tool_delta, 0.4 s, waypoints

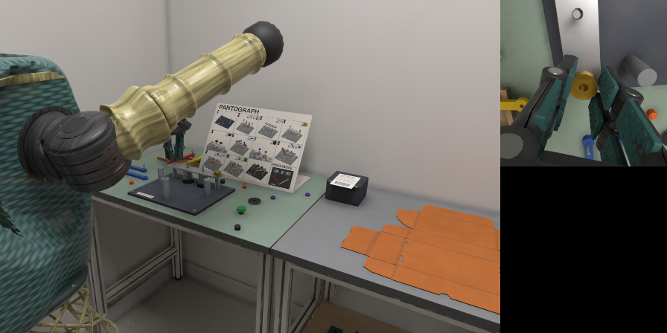R -275 457 1367, -1 100 -1, -79 -1 -62, 24. Base. Camera 563, 1 34 94, 100 -3 0

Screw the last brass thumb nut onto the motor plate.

R500500510500500500476 B500500500
